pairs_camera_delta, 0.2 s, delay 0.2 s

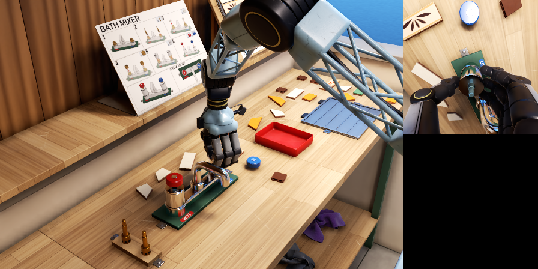R 46 71 1364, 1 87 49, 49 42 -76, 47, tips 0 -34 175, 30 29 177, 0 35 178, -30 28 177. Camera 820, -2 -87 -49

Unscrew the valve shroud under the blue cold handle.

position x=+1 y=+0 z=-1 rotation rx=-0.6 ry=-34.6 rz=-19.5 grip=-16 thumb thumb_x=+0 thumb_y=+22 thumb_z=-7 index index_x=+0 index_y=-8 index_z=-1 middle middle_x=+0 middle_y=-17 middle_z=-4 ring ring_x=+0 ring_y=-8 ring_z=-1
